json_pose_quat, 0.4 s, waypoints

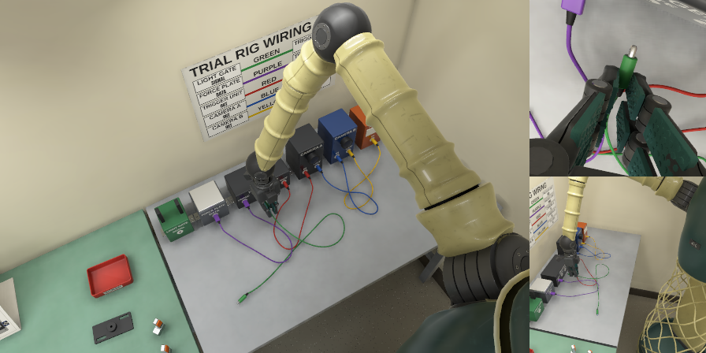R 604 -482 66, -7 4 -100, -63 -78 1, 11. Base. Camera 300 115 1264, 25 -49 -83, -93 -35 -7
{"arm": {"position": [0.604, -0.482, 0.066], "rotation": [0.009, -0.942, 0.333, 0.038], "gripper": 0.011}, "base": [0.000, 0.000, 0.000]}

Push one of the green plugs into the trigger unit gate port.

{"arm": {"position": [0.613, -0.491, 0.059], "rotation": [0.011, -0.934, 0.354, 0.033], "gripper": 0.000}, "base": [0.000, 0.000, -0.001]}
